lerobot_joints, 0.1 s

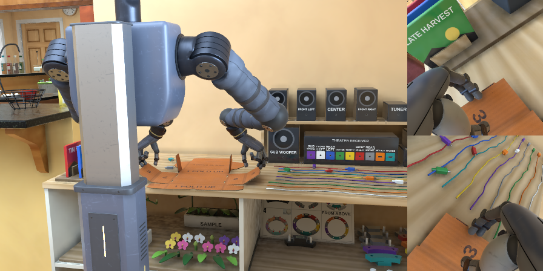R joints 47 30 -63 80 22 -97 123, 586 -266 64, 12 9 -99, 18 -98 -7, 37, tips 15 23 124, 24 71 125, 7 79 127, -10 40 66, -21 39 59. L joints 53 20 -76 79 31 -107 146, 553 163 64, 14 -7 -99, -2 -100 7, 38, tips 15 -22 124, 24 -71 125, 6 -78 127, -10 -40 66, -22 -39 59. Torso joints 732. Base. Camera -1089 -504 479, 95 25 -17, 25 -97 -3
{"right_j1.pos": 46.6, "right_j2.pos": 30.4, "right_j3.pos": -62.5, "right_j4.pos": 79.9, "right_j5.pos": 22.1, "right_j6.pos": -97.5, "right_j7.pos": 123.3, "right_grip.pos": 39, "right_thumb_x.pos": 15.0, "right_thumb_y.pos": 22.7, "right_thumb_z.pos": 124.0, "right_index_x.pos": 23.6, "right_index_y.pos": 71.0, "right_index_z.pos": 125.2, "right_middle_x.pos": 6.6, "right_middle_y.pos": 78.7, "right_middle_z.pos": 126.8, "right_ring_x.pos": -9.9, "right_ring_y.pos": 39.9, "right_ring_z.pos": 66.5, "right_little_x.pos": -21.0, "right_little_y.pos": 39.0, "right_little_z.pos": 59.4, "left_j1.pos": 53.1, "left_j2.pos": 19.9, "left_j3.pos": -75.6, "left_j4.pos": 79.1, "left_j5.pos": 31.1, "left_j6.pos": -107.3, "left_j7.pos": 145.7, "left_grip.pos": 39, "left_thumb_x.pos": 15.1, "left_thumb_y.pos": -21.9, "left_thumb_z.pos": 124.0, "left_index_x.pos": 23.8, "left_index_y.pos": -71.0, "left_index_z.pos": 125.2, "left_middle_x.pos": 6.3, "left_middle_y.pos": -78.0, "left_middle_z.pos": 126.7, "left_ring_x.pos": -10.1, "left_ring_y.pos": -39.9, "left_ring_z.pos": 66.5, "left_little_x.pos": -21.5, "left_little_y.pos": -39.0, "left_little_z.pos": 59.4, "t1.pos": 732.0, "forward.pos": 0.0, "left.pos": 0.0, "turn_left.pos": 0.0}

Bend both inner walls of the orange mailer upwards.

{"right_j1.pos": 47.2, "right_j2.pos": 28.7, "right_j3.pos": -63.4, "right_j4.pos": 80.7, "right_j5.pos": 20.7, "right_j6.pos": -100.0, "right_j7.pos": 124.2, "right_grip.pos": 22, "right_thumb_x.pos": 15.2, "right_thumb_y.pos": 22.8, "right_thumb_z.pos": 124.0, "right_index_x.pos": 23.6, "right_index_y.pos": 70.9, "right_index_z.pos": 124.8, "right_middle_x.pos": 6.6, "right_middle_y.pos": 62.7, "right_middle_z.pos": 122.7, "right_ring_x.pos": -10.0, "right_ring_y.pos": 39.9, "right_ring_z.pos": 66.7, "right_little_x.pos": -20.6, "right_little_y.pos": 39.0, "right_little_z.pos": 59.2, "left_j1.pos": 54.0, "left_j2.pos": 16.9, "left_j3.pos": -76.0, "left_j4.pos": 77.2, "left_j5.pos": 30.9, "left_j6.pos": -109.6, "left_j7.pos": 145.8, "left_grip.pos": 22, "left_thumb_x.pos": 15.3, "left_thumb_y.pos": -22.0, "left_thumb_z.pos": 124.0, "left_index_x.pos": 23.8, "left_index_y.pos": -70.9, "left_index_z.pos": 124.8, "left_middle_x.pos": 6.3, "left_middle_y.pos": -63.0, "left_middle_z.pos": 122.7, "left_ring_x.pos": -10.1, "left_ring_y.pos": -40.0, "left_ring_z.pos": 66.8, "left_little_x.pos": -20.4, "left_little_y.pos": -39.1, "left_little_z.pos": 59.3, "t1.pos": 731.7, "forward.pos": 0.0, "left.pos": 0.0, "turn_left.pos": 0.0}
